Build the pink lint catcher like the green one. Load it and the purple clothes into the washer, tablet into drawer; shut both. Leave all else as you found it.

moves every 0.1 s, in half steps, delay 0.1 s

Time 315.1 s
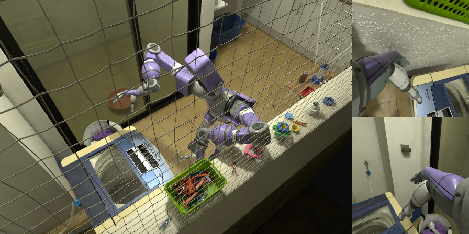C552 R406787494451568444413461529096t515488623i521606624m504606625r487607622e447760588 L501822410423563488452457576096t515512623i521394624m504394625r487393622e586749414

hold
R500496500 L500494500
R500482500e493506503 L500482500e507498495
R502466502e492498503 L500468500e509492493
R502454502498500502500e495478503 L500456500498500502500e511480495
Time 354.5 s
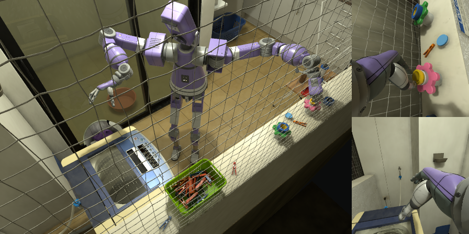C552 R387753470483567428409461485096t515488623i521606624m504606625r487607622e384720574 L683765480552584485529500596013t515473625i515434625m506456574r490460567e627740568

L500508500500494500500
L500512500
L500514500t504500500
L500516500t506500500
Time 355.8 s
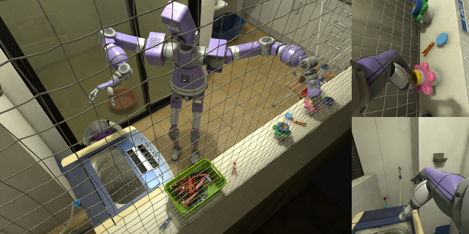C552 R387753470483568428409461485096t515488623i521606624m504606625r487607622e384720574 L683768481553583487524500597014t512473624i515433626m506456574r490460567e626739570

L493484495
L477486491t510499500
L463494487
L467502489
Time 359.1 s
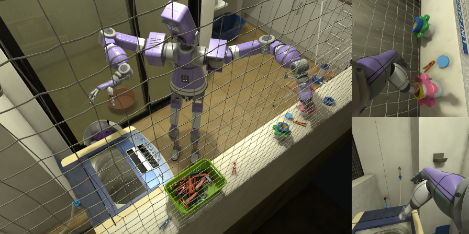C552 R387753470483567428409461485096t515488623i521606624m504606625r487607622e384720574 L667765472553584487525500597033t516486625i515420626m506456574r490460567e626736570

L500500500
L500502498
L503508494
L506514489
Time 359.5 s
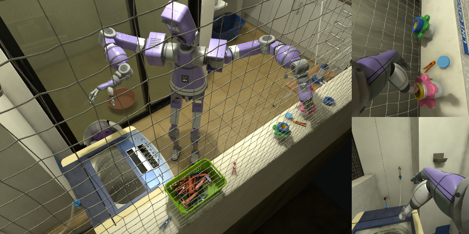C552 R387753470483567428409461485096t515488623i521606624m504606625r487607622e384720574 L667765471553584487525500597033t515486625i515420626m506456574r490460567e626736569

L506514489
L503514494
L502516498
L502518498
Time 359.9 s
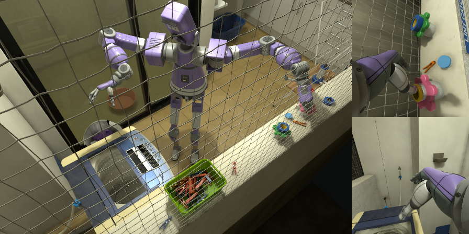C552 R387753470483567428409461485096t515488623i521606624m504606625r487607622e384720574 L667767470553584487525500597033t512487624i515420626m506456574r490460567e626736568

L504520499t504498500
L502518498t505498500
Lt501499500
L498502502
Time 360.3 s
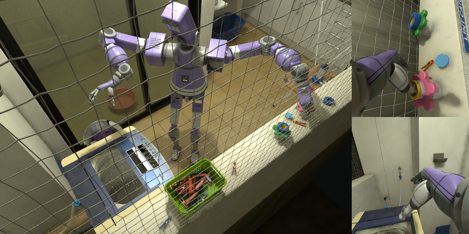C552 R387753470483568428409461485096t515488623i521606624m504606625r487607622e384720574 L668770469553584487525500597032t515485624i515420626m506456574r490460567e626736568

Lt500501500
hold
L500498500
L496486499
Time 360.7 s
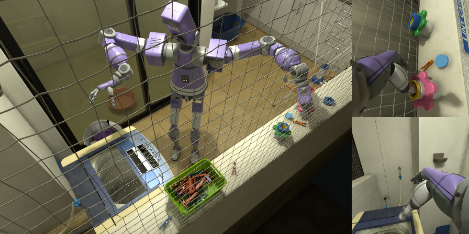C552 R387753470483567428409461485096t515488623i521606624m504606625r487607622e384720574 L668770470553584487525500597033t515486624i515420626m506456574r490460567e626737568

L492474501500500502500
L495472505499502506500
L505474511498502512500
L516478516497506520500
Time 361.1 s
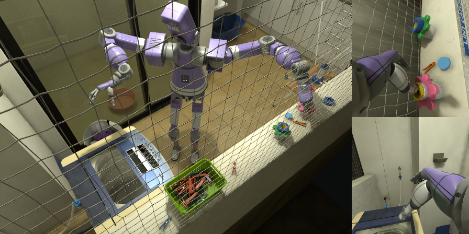C552 R387753470483567428409461485096t515488623i521606624m504606625r487607622e384720574 L667766470550585486525501597033t515486624i515420626m506456574r490460567e626736568

L525480522494508527500
L531482525492508529500
L531482525492508531500
L525486520492508525500
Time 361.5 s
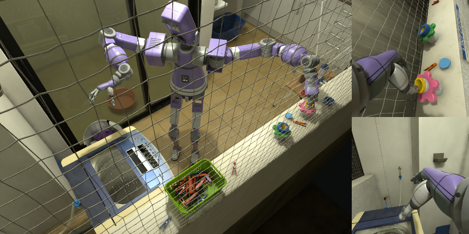C552 R387753470483567428409461485096t515488623i521606624m504606625r487607622e384720574 L671762475532592479529511595033t515486624i515420626m506456574r490460567e627739566

L518490513496506518500
L509494507499504510500
hold
L500500502500500500500
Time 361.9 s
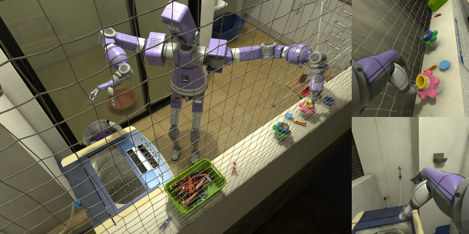C552 R387753470483567428409461485096t515488623i521606624m504606625r487607622e384720574 L674760477520595475532518593033t515486624i515420626m506456574r490460567e628741562

hold
hold
Lt516494501i501490499m499500505r500500501
Lt542471493i503470495m498490532r500500518
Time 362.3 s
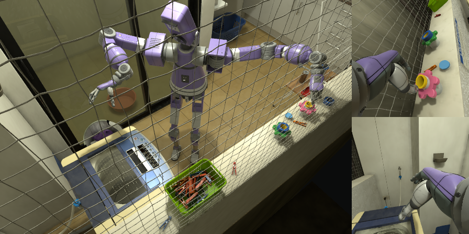C552 R387753470483567428409461485096t515488623i521606624m504606625r487607622e384720574 L674760477520595475532518593033t516486625i515420626m506456574r490460567e628741562

Lt552449477i506451483m497447551r497477546
Lt536433460i509453476m498403529r494426547
Lt503436455i509472482m500403494r493400512
Lt486457469i506487490r496421485
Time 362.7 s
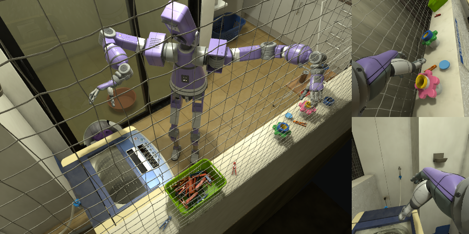C552 R387753470483567428409461485096t515488623i521606624m504606625r487607622e384720574 L674760477520595475532518593037t574427596i522368607m503383625r485414621e628741562

Li503492492
Lt491495498m500495494r500490491
L500502498500500502500t496499501m500498498r500497496
L494512497497502508500i500499499
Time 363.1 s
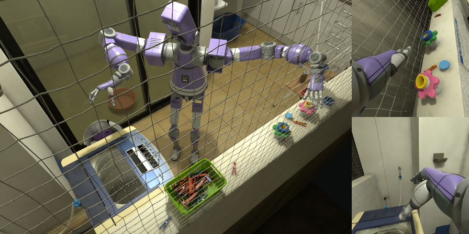C552 R387753470483567428409461485096t515488623i521606624m504606625r487607622e384720574 L674760477520595475532518593029t557397574i527357597m504347603r483357599e628741562

L488524496496506516500
L484536496494510525500
L479546493493512533500
L477548491491512535500
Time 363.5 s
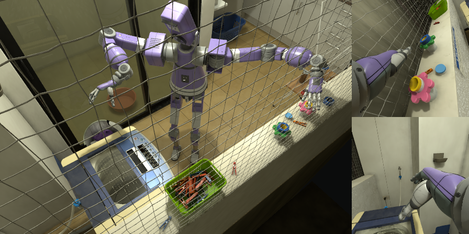C552 R387753470483567428409461485096t515488623i521606624m504606625r487607622e384720574 L671765476506595470533526591030t556397575i527357597m504346602r483356597e628744560

L477550493491512535500
L479550493491512533500
L481550493494510531500
L489550494494508525500
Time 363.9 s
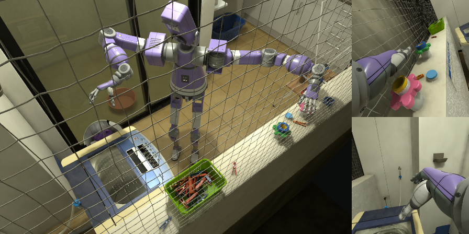C552 R387753470483567428409461485096t515488623i521606624m504606625r487607622e384720574 L665776474479591464533541585030t556397575i527357597m504346602r483356597e628749555

L496548497496506518500
L500538500e497522477
L500526500
L500520502
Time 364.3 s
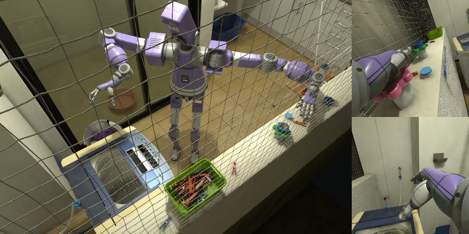C552 R387753470483568428409461485096t515488623i521606624m504606625r487607622e384720574 L663785474468587462531547583030t556397575i527357597m504346602r483356597e628753549

L500518502
L500518500
L502524500
L502530500e500518498
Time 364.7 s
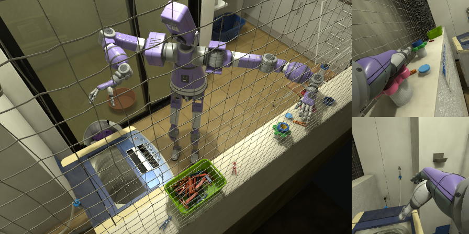C552 R387753470483567428409461485096t515488623i521606624m504606625r487607622e384720574 L663787474469587462531547582030t556397575i527357597m504346602r483356597e628755548

L502532502
L502532502
hold
hold
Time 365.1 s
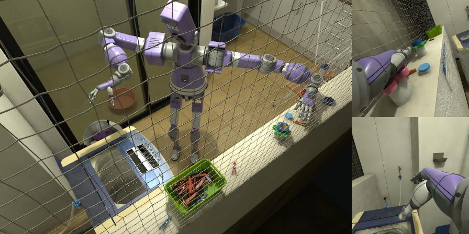C552 R386753471483568428409461485096t515488623i521606624m504606625r487607622e384719574 L663788473471588462532547582030t556397575i527357597m504346602r483356597e628756548

hold
L502506502
L502480502503500505500r499500501e501504504
L502454502500500500500
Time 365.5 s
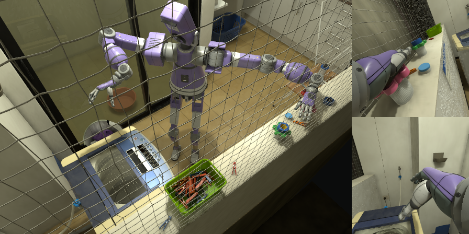C552 R386754470483568428409461485096t515488623i521606624m504606625r487607622e384720574 L664787474471589463532545583030t556397575i527357597m504346602r483356597e628756548

L503432505499498494500r500499500
L507434509504494482500
L515440508508490475500
L521446509510488469500r500501500
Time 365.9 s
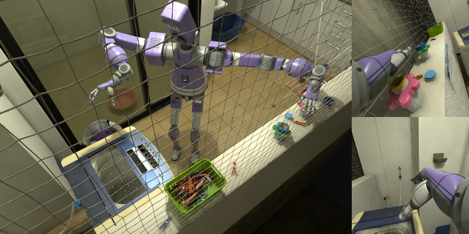C552 R387753470483567428409461485096t515488623i521606624m504606625r487607622e384719574 L666775475481591464534540585030t556397575i527357597m504346602r482354597e628754551

L523448511509488465500
L523448511509488463500
L521452511509488467500
L515462508508490475500
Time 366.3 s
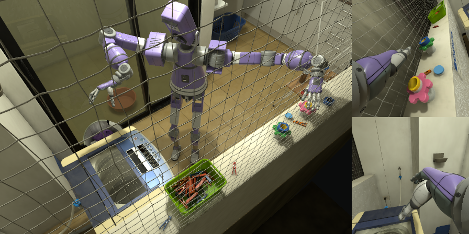C552 R387753470483567428409461485096t515488623i521606624m504606625r487607622e384719574 L671764478507595471534525591030t556397575i527357597m504346602r482356597e628751556

L511472506507492481500
L508486503504496488500
hold
hold
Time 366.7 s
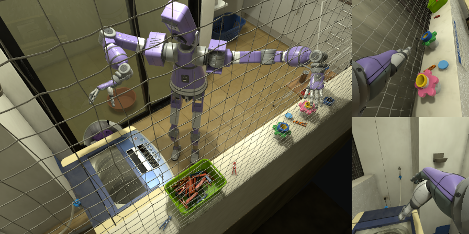C552 R387753470483567428409461485096t515488623i521606624m504606625r487607622e384719574 L674759479519595475532518593030t556397575i527357597m504346602r482355597e628749557

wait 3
Lt510507504i498505505m500506506r500501502
Lt522532520i494516515m499541523r501521516
Lt513562538i490528522m500590510r504573519
Lt480585545i491531521m502596472r507598484
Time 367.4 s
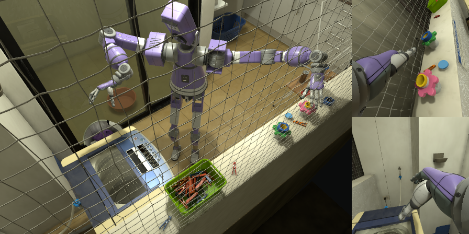C552 R387753470483567428409461485096t515488623i521606624m504606625r487607622e384719574 L674759479519595475532518593029t572414586i523367607m504372621r483369609e628749557

Lt442586530m503564453r506576455
Lt445557512i498512505r504532455
Lt466530499
Lt488510497m500501494r500501493
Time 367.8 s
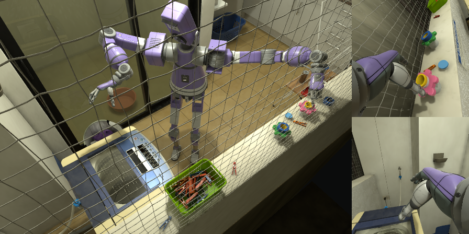C552 R387753470483567428409461485096t515488623i521606624m504606625r487607622e384719574 L674759479519595475532518593066t522506625i515394623m506456580r490460573e628749557

Lm500500495r500500495
L507502505500498498500t498493501i500512502
L524504514503494492500t499489501i500517502
L543506526504492486500t500488501i500509501
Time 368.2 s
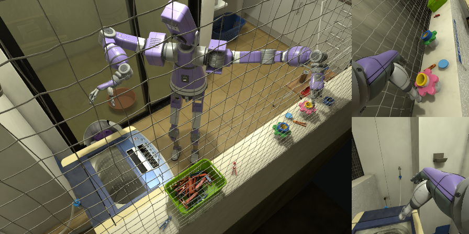C552 R387753470483567428409461485096t515488623i521606624m504606625r487607622e384719574 L675759480521595476532517593063t515507624i515402625m506457574r490460567e628749558

L561508537504488482500t500490500i500505500
L573512543505486480500t500498500i500504500
L575520543507486479500t500494500i500511500m500500498r500500498
L577530543507486479500t500499500i500501500m500500501r500500499
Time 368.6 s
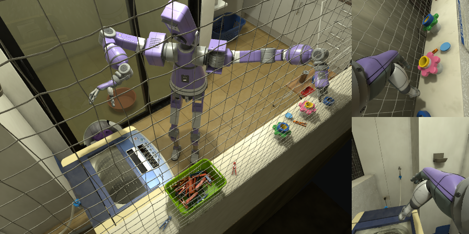C552 R387753470483567428409461485096t515488623i521606624m504606625r487607622e384719574 L689761488534592482525510596048t515497625i515412625m506457574r490460566e628748559

L573538541505488480500t500498500i500498500m500500501r500500501
L569544538504490482500r500500501
L568548536504490482500
L558542530504490484500
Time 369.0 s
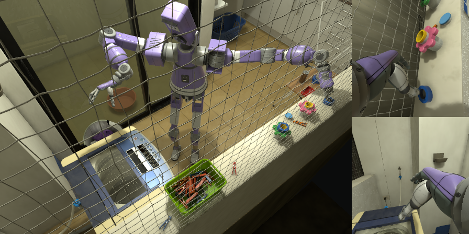C552 R387753470483567428409461485096t515488623i521606624m504606625r487607622e384719574 L704769497548587489518503598046t515495625i515412625m506457575r490460566e628748560

L545532523504492488500
L530522514
L513510506501498496500
hold
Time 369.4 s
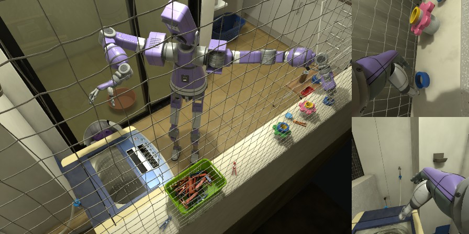C552 R387753470483567428409461485096t515488623i521606624m504606625r487607622e384719574 L713775502554584493513500599046t515495625i515412625m506457575r490460566e628749558

hold
L507514497
L513530492500500502500
L514538488
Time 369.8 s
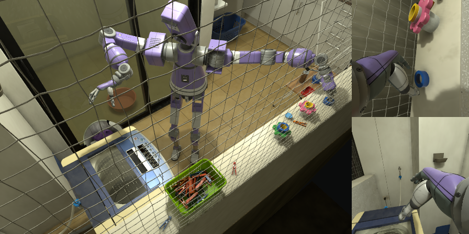C552 R387753470483567428409461485096t515488623i521606624m504606625r487607622e384719574 L714777501554584493513500599046t515495625i515412625m506457575r490460566e628749557

L513536492
L511532495
L508530497
L510526499
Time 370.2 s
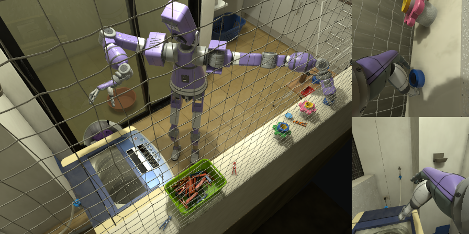C552 R387753470483568428409461485096t515488623i521606624m504606625r487607622e384719574 L717785500554584493513500599046t515495625i515412625m506457575r490460566e628749550

L506526499e491482446
L500518498e493486463
L498506500502500500500
L500502502
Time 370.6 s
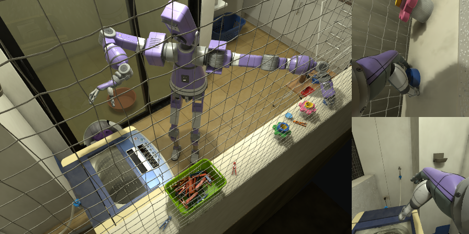C552 R387753470483568428409461485096t515488623i521606624m504606625r487607622e384719574 L718789499554584493513500599046t514495624i515412625m506457575r490460566e627747541

Lt501498500i500503500
Lt500496500i500505500
hold
Lt500496500i500506500
Lt501496500
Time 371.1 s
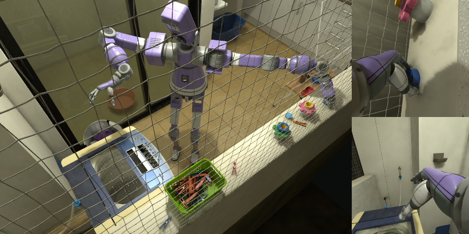C552 R387753470483568428409461485096t515488623i521606624m504606625r487607622e384719574 L718789499554584493513500599043t514493624i514414625m506457575r490460566e627747541

Lt501496500i501505500
Lt501496500i501505500
Lt501496500i501505500
Lt501496500i501505500
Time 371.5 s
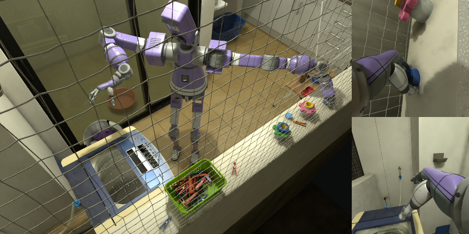C552 R387753470483567428409461485096t515488623i521606624m504606625r487607622e384719574 L718789499554584493513500599037t514490624i515418625m506457575r490460566e627747541

Lt501496500i501505500
Lt501500500i501501500
Lt501494500i501507500m500500499r500500499
Lt501488499i501513499m500500497r500500497
Lt502482498i502518498
Li502517497m500500497r500500497
Lt502482498i502519497m500500497r500500497
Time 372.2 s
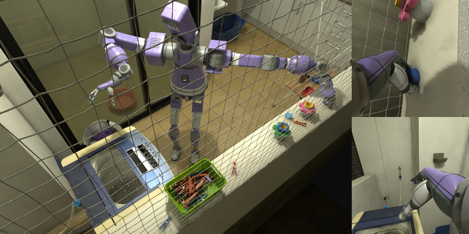C552 R387753470483568428409461485096t515488623i521606624m504606625r487607622e384719574 L718789499554584493513500599033t514487624i515421625m506456572r490460564e627747541

Lm500500497
Lt502482497m500500497r500500497
Lm500500497r500499497
L500498500
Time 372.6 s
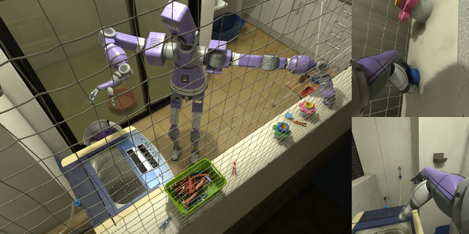C552 R387753470483568428409461485096t515488623i521606624m504606625r487607622e384719574 L718789499554584493513500599032t514486624i515422625m506456568r490460560e627747541

L496476497m500500497r500499498e507510533
L489450494e511514554
Re500502500 L477428491500502502500m500500497r500499498e503502547
L471410488e502488527
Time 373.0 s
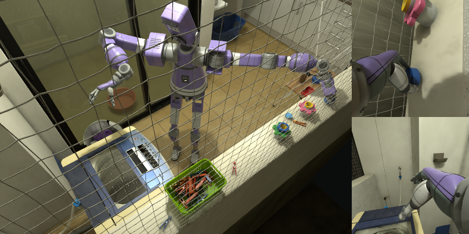C552 R387753470483568428409461485096t515488623i521606624m504606625r487607622e383720574 L716782499554584494513499599032t515486624i515422625m506456565r490459557e628748547

L464402483
L455414475502502500500t500482497m500499499r500499499
L438434467500504500500
L421458461500504500500
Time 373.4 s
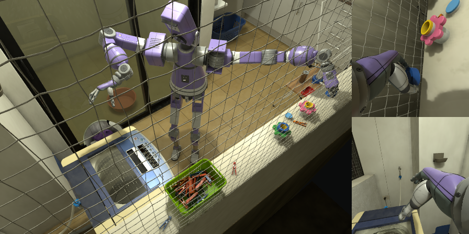C552 R387753470483568428409461485096t515488623i521606624m504606625r487607622e384720574 L708763494553585493515499599032t515486624i515422625m506456563r490457556e628746553

L407484457500504500500
L405500456500506500500
L415508460500506502500
L428510466
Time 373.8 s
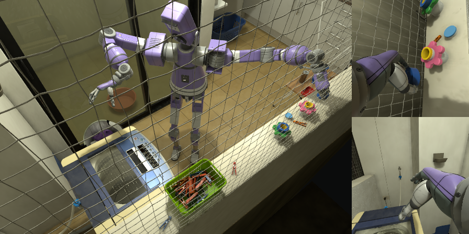C552 R387753470483568428409461485096t515488623i521606624m504606625r487607622e384720574 L689760485553584491518499598033t514486624i515422625m506455563r490457556e628749562

L441512472
L449512475500504502500
L456512480
L462512483
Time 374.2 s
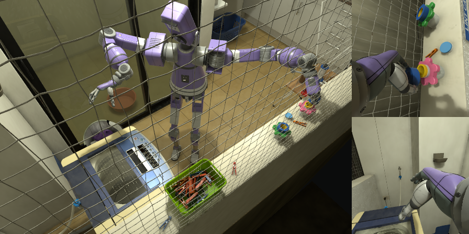C552 R387753470483567428409461485096t515488623i521606624m504606625r487607622e384720574 L677762479552585490520499598033t514486624i515422625m506455563r490457556e628750566

L477508489
L493502495
hold
hold
L502500500498500500500
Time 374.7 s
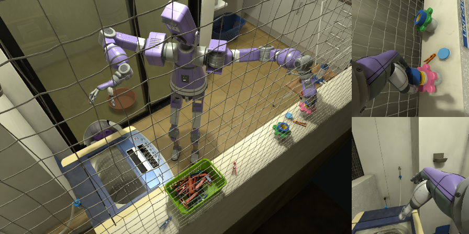C552 R387753470483567428409461485096t515488623i521606624m504606625r487607622e384720574 L673763477552585490520499598033t514486624i515422625m506455563r490457556e628750567

L502502500496500499500
L502506502496500497500
L502510502
L502512500
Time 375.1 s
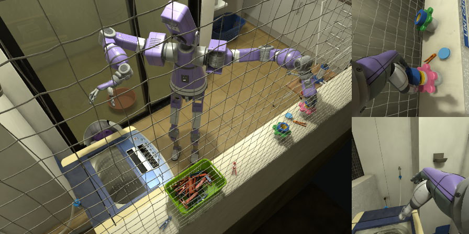C552 R387753470483567428409461485096t515488623i521606624m504606625r487607622e384720574 L673764477553584489520501598033t514486624i515422625m506455563r490457556e628750568

L500512500
L500510500
L500510500
L500512500
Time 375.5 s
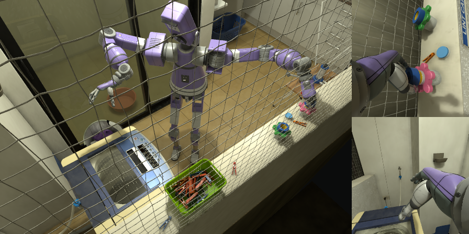C552 R387753470483568428409461485096t515488623i521606624m504606625r487607622e384720574 L673766477553584488520501598033t514486624i515422625m506455563r490457556e627751569

L500512500
L500512500
L500512500t502482498
L500512500
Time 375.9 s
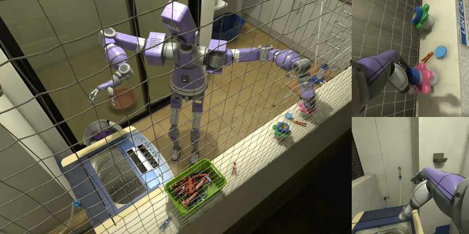C552 R387753470483567428409461485096t515488623i521606624m504606625r487607622e384720574 L673768477553584488520501598033t514486624i515422625m506455563r490457556e627751569

L500512500
L502510500
L502510500
L500508500
